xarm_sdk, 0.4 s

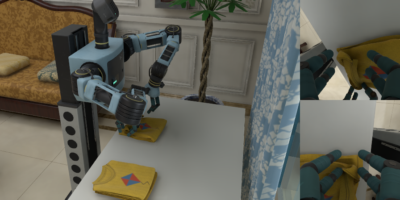R 183 -79 796, -28 0 -96, -96 1 28, 28, tips 19 -22 131, 19 22 131, -19 22 131, -19 -22 131. L 236 84 850, -30 -2 -95, 87 -42 -27, 57, tips 18 37 131, 19 -36 131, -19 -37 131, -19 38 131. Base. Camera 637 -1226 1623, -25 85 -47, 96 28 0
right.set_servo_cartesian([182.9, -78.8, 795.7, 163.9, -0.2, -90.7])
right.set_gripper_position(210)
right.move_thumb(18.6, -22.1, 131.3)
right.move_index(18.6, 21.7, 130.7)
right.move_middle(-18.6, 21.9, 131.1)
right.move_ring(-18.6, -21.9, 131.1)
left.set_servo_cartesian([235.9, 83.6, 849.6, -164.2, 8.1, 66.4])
left.set_gripper_position(434)
left.move_thumb(18.4, 36.8, 130.9)
left.move_index(18.6, -36.4, 130.7)
left.move_middle(-18.6, -36.6, 130.8)
left.move_ring(-18.6, 37.5, 131.0)
base.move(0.0, 0.0, 0.0)

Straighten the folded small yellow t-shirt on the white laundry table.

right.set_servo_cartesian([182.8, -78.8, 795.6, 163.9, -0.2, -90.7])
right.move_thumb(18.6, -21.9, 130.5)
right.move_index(18.6, 21.9, 130.6)
right.move_middle(-18.6, 22.1, 131.1)
right.move_ring(-18.6, -21.6, 131.2)
left.set_servo_cartesian([267.4, 73.6, 855.2, -166.5, 13.0, 49.9])
left.set_gripper_position(438)
left.move_thumb(18.4, 36.9, 130.8)
left.move_index(18.6, -36.7, 130.7)
left.move_middle(-18.6, -37.0, 130.9)
left.move_ring(-18.6, 37.9, 130.4)
base.move(-0.1, -0.2, 0.0)
